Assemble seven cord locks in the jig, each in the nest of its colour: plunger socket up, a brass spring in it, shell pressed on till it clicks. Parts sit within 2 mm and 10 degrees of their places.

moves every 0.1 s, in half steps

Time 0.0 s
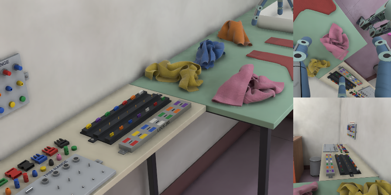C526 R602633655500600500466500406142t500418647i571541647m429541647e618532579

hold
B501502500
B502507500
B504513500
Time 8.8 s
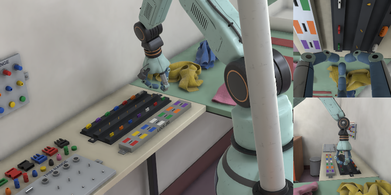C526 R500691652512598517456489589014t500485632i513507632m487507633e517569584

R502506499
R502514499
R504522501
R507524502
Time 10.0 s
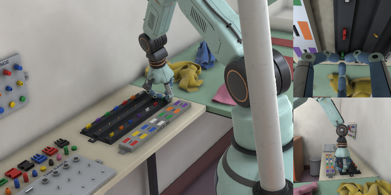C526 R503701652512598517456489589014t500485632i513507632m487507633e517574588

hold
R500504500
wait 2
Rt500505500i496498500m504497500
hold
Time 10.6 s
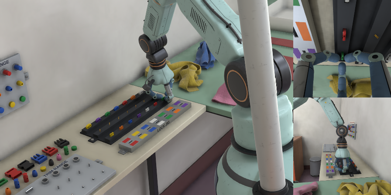C526 R503702652512598517456489589013t500486632i512507632m488507633e516575588

Rm504497500
Rt500504501i496498501m505498500
Rt500504501i496497501m505498500
Rt500499501i501500501m505498500
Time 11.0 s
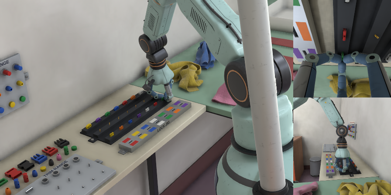C526 R503702652512598517456489589003t500491633i508506633m493504633e516575588

Rt500501498i499498498m501499498
Rt500501498
Rt500503499i497497498m501499498
hold
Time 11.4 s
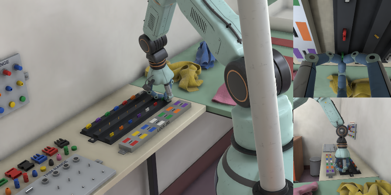C526 R503702652512598517456489589002t500490632i508506633m494503632e516575588

hold
R500494500
R500486500
R499480498
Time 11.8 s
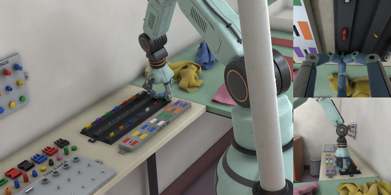C526 R503700652512598517456489589002t500491633i508506633m494503632e517574588

R500476492
R501480477
R502488460
R501494437
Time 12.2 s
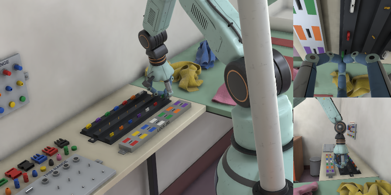C526 R503696647512598518456489589002t500491633i508506633m494503632e517569584

R502498420
R502502411
R504506413
R503510430
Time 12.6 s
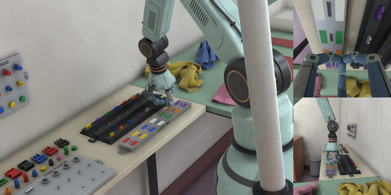C526 R504697629512598518456489589002t500491633i508506633m494503632e515561576

R502512451
R502512472
R500508487
hold
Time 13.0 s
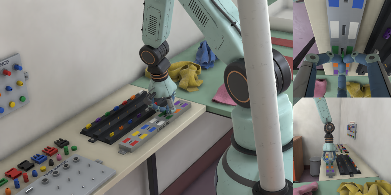C526 R504699621512598518456489589002t500491633i508506633m494503632e514560574

R500502500
hold
hold
R500502500503500503500
R502502499505500509500
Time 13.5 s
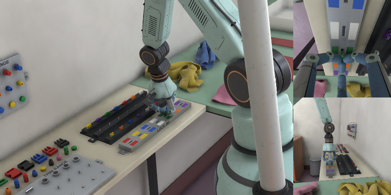C526 R504699621511598518456488589002t500491633i508506633m494503632e514560574

R500502500
R500504500
R500504500
R500504500
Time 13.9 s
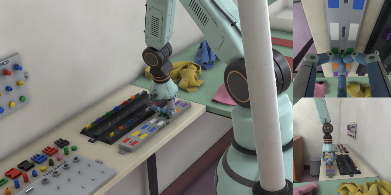C526 R504700621508598519457486589002t500491633i508506633m494503632e514560575

R500504500
R500504500
hold
hold
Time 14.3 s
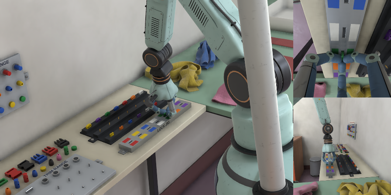C526 R504701621508598519457486589002t500491633i508506633m494503632e514561575

hold
Rt500501499i499498499m501500500
Rt500499500i499500500m501500500
Rt500498500i502501500m498501500
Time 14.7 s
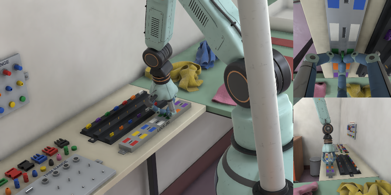C526 R504701621508598519457486589002t500490633i508506633m494504633e514561575

Rt500496500i504502500m496502500
Rt500494500i506503500m494503500
Rt500496499i504501499m495503500
hold
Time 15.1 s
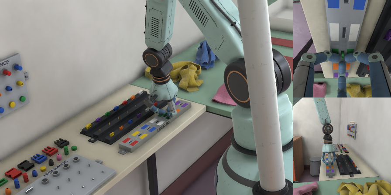C526 R504701621508598519457486589013t500485633i513508633m489506632e514561575

hold
Rm499501500
hold
R500496500
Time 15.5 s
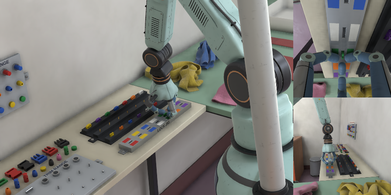C526 R504701621508598519457486589014t500485632i513508632m487507632e514561575

R500492500
R500488500
R499484503
R494482514499500498500
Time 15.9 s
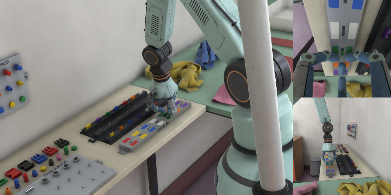C526 R504698622508598519457486589015t500485632i513508632m487508632e515559574

R487486531
R480494550499500496500
R473500567
R472506572497500499500
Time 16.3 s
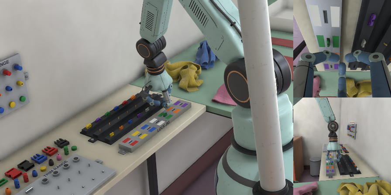C526 R500696632510598519456488589015t500485632i513508632m487508632e514563577

R475510562497500499500
R483514545499500498500
R489516524
R495516512
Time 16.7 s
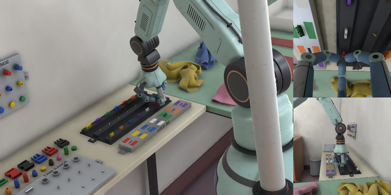C526 R496699642511598517456489589015t500485632i513508632m487508632e513570582

R499514503500500500500
R500510500
R500506500
hold
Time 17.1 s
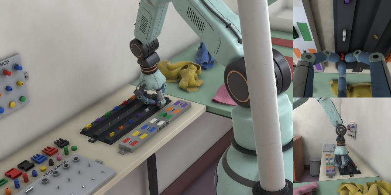C526 R496702643511598517456490589015t500485632i513508632m487508632e512572583

hold
hold
Rt500505500i496498500m504497500
hold
Ri496498500m504497500
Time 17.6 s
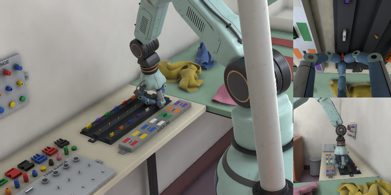C526 R496702643511598517456490589007t500489632i511506632m490505633e512572583

Rt500504500i496498500m505498500
Rt500504500i496497500m505498500
Rt500502500i500499500m505498500
Ri499498499m501499499
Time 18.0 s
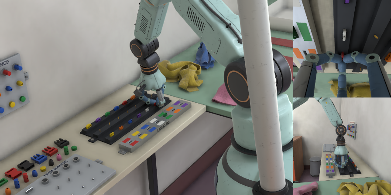C526 R496701643511598517456489589002t500491633i509506633m494504633e512572583

hold
hold
hold
R500494500
R500486500
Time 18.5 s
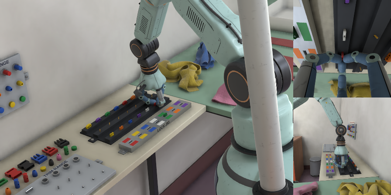C526 R496701643511598517456490589003t500491633i509506633m494504632e512572583

R499478498
R498476492
R493482479
R486488462
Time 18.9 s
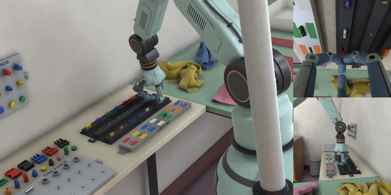C526 R495697640511598517456489589003t500491633i509506633m494504632e513568580

R478494442
R474498424
R471500413
R466500406
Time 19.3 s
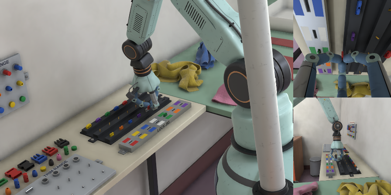C526 R490696625511598518456489589003t500491633i509506633m494504632e509563573

R466500404
R466500406
R466500406
R468502405
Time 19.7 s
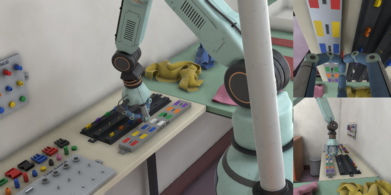C526 R482696604512598518456489589003t500491633i509506633m494504632e504558562

R470504411
R472508419
R477510434
R483512453
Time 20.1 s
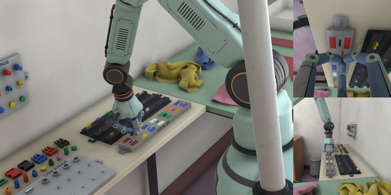C526 R477697586512598518456489589003t500491633i509506633m494504632e499557553

R492512473
R496508489
R499504498
R500502500
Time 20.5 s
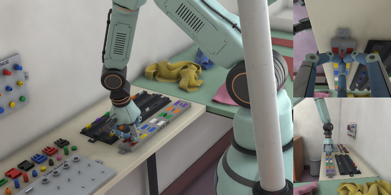C526 R475699583512598517456490589003t500491633i509506633m494504632e497558552

hold
hold
R503500501500508500500
R503502501500514500500
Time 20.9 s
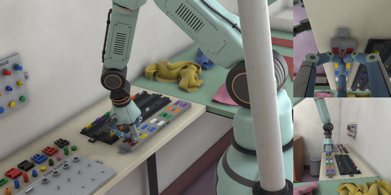C526 R476699583512598517460490591003t500491633i509506633m494504632e497558552

Ri498499498
R500504500
R500504500
R500504500
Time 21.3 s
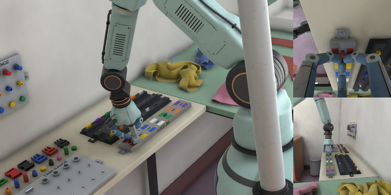C526 R476700583513598516462490592002t500491633i509506633m494504632e496559552

R500504500
hold
R500502500
hold
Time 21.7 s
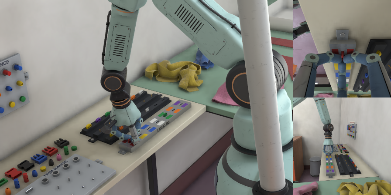C526 R476700583513598516462490592002t500491633i509506633m494504632e496559553

hold
hold
Ri499499500
Rt500499500i499500500
Rt500498500i502501500m498501500
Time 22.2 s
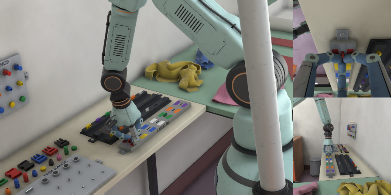C526 R476700583513598516462490592003t500490633i509506633m494504632e496559553

Rt500495500i504502500m496502500
Rt500494500i506503500m494504500
Rt500496500i503501500
hold
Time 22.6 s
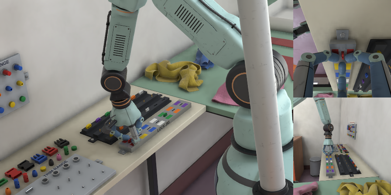C526 R476700583513598516462490592014t500485633i513508633m488507632e496559553

hold
hold
hold
R500498500
R500492500
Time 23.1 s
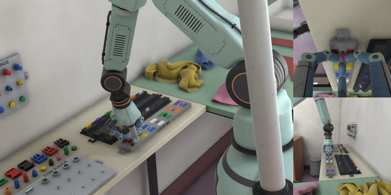C526 R476700583513598516462490592015t500485633i513508633m487508632e496559553

R501486502
R501484504
R504484511
R506488527
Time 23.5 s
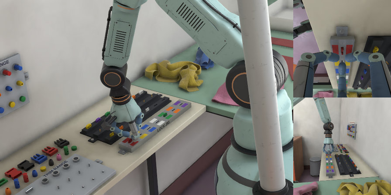C526 R476697584513598516462490592015t500485633i513508633m487508632e498557552

R511494549500498500500
R516498566500496500500
R523500579
R526500588500498500500
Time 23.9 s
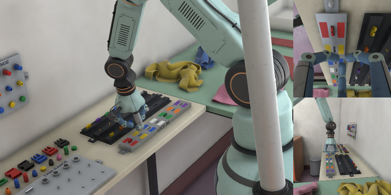C526 R479696597512598516460490591015t500485633i513508633m487508632e501558559

R525500593
R524498595502498499500
R525500593502496499500
R524502589
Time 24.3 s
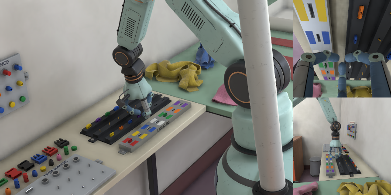C526 R485696618512598516458490590015t500485633i513508633m487508632e506562569

R520506578502498499500
R517510562502498499500
R511514541500498500500
R505518522500498500500
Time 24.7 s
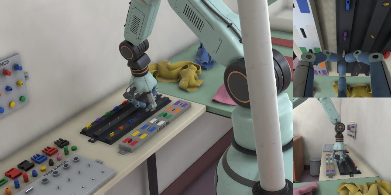C526 R488698632512598516457490590015t500485633i513508633m487508632e508568577

R503516510
R501512504
R500508500
R500506500
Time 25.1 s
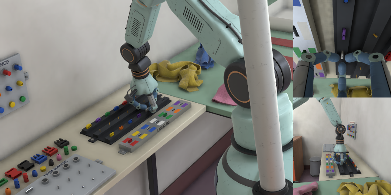C526 R489701633512598517457490590015t500485633i513508633m487508632e508570578

R500504500
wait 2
Rt500505500i496497500m504497500
hold
Rt500505500i496497500m504497500
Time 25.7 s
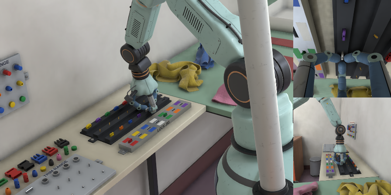C526 R489702633512598517457490589008t500488633i511506633m490506633e508570578

Rt500505500i496497500m504497500
Rt500505500i496497500m504498500
Rt500499500i500500499m504498500
R500502500t500502498i498498498m501500499
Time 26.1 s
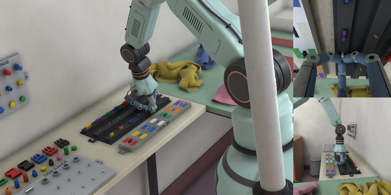C526 R489701633512598517457490589002t500491634i509506634m494504633e508570578

hold
Rm501500499
hold
hold
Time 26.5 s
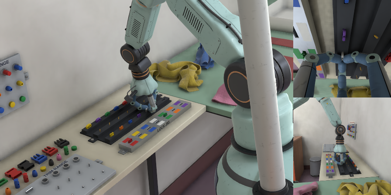C526 R489702633512598517457490589002t500491633i509506633m494504632e508570578

R500494500
R500486500
R501478497
R502476493
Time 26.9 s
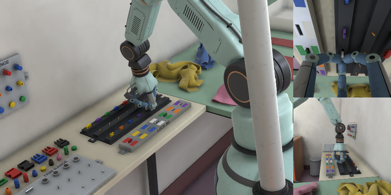C526 R489698633512598517457490589002t500491633i509506633m494504632e508568577

R509482476
R516488457
R524496436
R529504424
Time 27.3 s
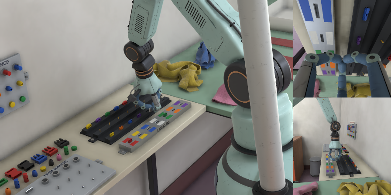C526 R493696622512598517457489589002t500491633i509506633m494504632e510562573

R527510431
R521512447
R511512469
R504510486
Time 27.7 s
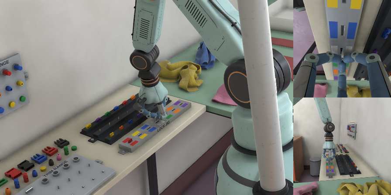C526 R497699612512598517457489589002t500491633i509506633m494504632e509559569

hold
hold
hold
R502502499500502500500
R502502499500504500500
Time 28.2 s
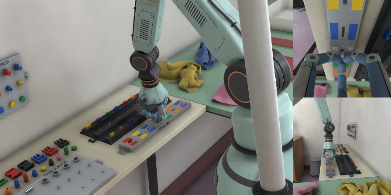C526 R497699612512598517457490590002t500491633i509506633m494504632e509559569

R500504500
R500504500
R500504500
R500504500
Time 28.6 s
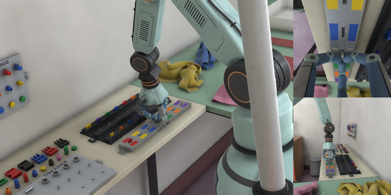C526 R497700612512598517458490590002t500491633i509506633m494504632e509560570

R500504500
R500504500
hold
hold
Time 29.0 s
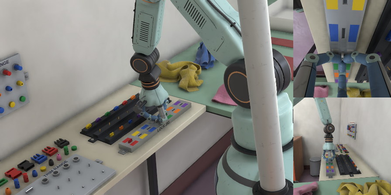C526 R497701612512598517458490590002t500491633i509506633m494504632e508560570

hold
Rt500501499i499498499m500500499
Rt500500499i499500500m501500500
Rt500498500i502501500m498501500
Rt500495500i504502500m496502500
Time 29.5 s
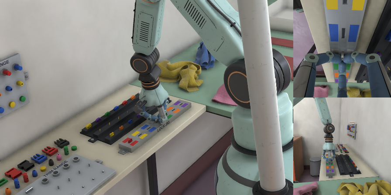C526 R497701612512598517458490590003t500490633i509506633m494504632e509560570

Rt500494500i506503500m494504500
Rt500496500i503501500
hold
hold
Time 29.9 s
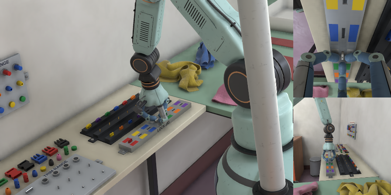C526 R497701612512598517458490590014t500485633i513508633m488508632e509560570

Rm499500500
hold
R500498500
R500492500
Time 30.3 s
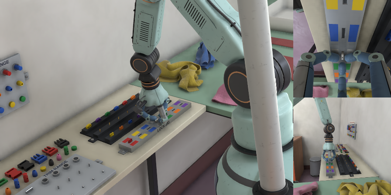C526 R497700612512598517458490590014t500485633i513508633m487508632e509560570

R498486501
R496482501
R490482507
R478488517
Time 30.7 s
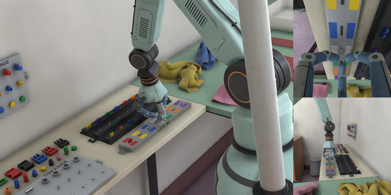C526 R496697612512598517458490590015t500485633i513508633m487508632e510558568

R465494528500498500500
R451500538
R447506540
R454510535500498500500
